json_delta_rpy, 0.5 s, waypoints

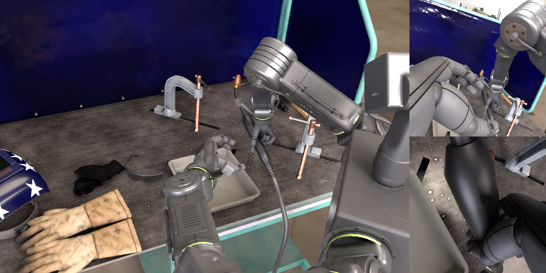R 384 -380 1041, 15 44 -89, -37 -80 -46, 0, tips 13 33 102, 19 44 104, 6 47 104, -8 37 46, -18 35 43. L 349 11 1331, -51 -73 -46, -71 66 -26, 45, tips 13 -10 105, 20 -68 106, 5 -68 105, -8 -33 56, -18 -33 50. Camera 180 677 1913, 26 -74 -62, -93 -37 5

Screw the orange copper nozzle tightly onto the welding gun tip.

{"right": {"position": {"x": -1.1, "y": -87.2, "z": -48.9}, "rotation": {"roll": -9.8, "pitch": 22.7, "yaw": -20.7}, "thumb": {"thumb_x": 0.1, "thumb_y": 17.8, "thumb_z": -7.0}, "index": {"index_x": -1.3, "index_y": -6.0, "index_z": -2.3}, "middle": {"middle_x": -1.9, "middle_y": -17.3, "middle_z": -12.8}, "ring": {"ring_x": -0.4, "ring_y": -0.5, "ring_z": 0.2}, "little": {"little_x": 0.6, "little_y": -0.8, "little_z": 0.7}}, "left": {"position": {"x": -0.2, "y": -0.2, "z": 0.0}, "grip": 0.57, "thumb": {"thumb_x": -0.2, "thumb_y": 0.2, "thumb_z": 0.1}, "index": {"index_x": 0.0, "index_y": -0.1, "index_z": 0.0}, "ring": {"ring_x": 0.0, "ring_y": 0.1, "ring_z": 0.0}, "little": {"little_x": 0.6, "little_y": -0.1, "little_z": -0.6}}}
